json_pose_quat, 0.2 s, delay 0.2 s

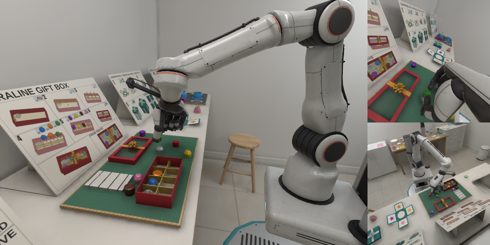R 590 123 71, 22 5 -98, 23 -97 0, 9, tips 24 44 155, 25 85 157, 9 62 96, -14 58 85, -31 57 78. Base. Camera 280 673 358, 34 -88 -33, -93 -37 3
{"arm": {"position": [0.590, 0.123, 0.071], "rotation": [0.010, -0.987, -0.114, -0.111], "gripper": 0.009, "thumb": [0.024, 0.044, 0.155], "index": [0.025, 0.085, 0.157], "middle": [0.009, 0.062, 0.096], "ring": [-0.014, 0.058, 0.085], "little": [-0.031, 0.057, 0.078]}, "base": [0.000, 0.000, 0.000]}

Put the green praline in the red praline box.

{"arm": {"position": [0.541, 0.198, 0.067], "rotation": [0.014, -0.987, -0.115, -0.107], "gripper": 0.000, "thumb": [0.025, 0.047, 0.153], "index": [0.026, 0.082, 0.156], "middle": [0.009, 0.063, 0.096], "little": [-0.030, 0.057, 0.078]}}
